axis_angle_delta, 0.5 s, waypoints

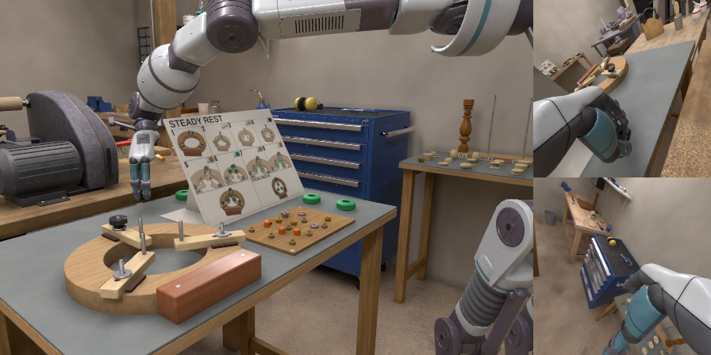R 599 53 573, 0 0 -100, 100 0 0, 119, tips 21 -14 152, 30 130 154, 6 130 155. L 255 954 55, 0 0 -100, 98 21 0, 30, tips 21 -31 153, 34 -82 154, 9 -82 154. Base. Camera -887 663 373, 97 -5 -24, -5 -100 0

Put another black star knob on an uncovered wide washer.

right position: 0.0 0.0 0.0
left position: -4.6 0.9 7.4; rotation: -0.04 0.00 1.00 16.6; gripper: 1.5; thumb: 0.3 -2.3 -0.6; index: -0.2 1.0 -0.3; middle: 0.0 1.2 -0.5
base: 0.0 0.0 0.0
